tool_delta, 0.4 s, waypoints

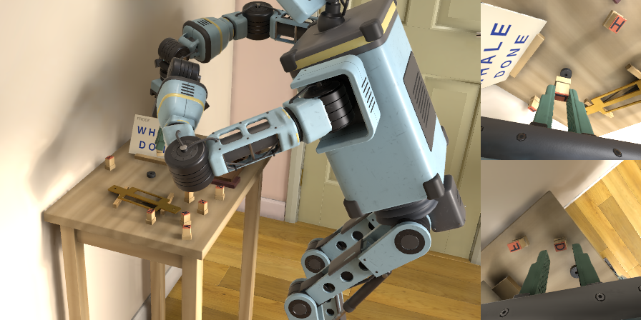R -186 794 1796, -12 99 12, 70 -1 71, 34. L -178 764 1534, -29 96 1, 16 6 -99, 18. Base. Camera 863, 2 46 89, 100 -5 0

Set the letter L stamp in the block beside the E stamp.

R503500501500501498500 L589485475484501443494 B500500500
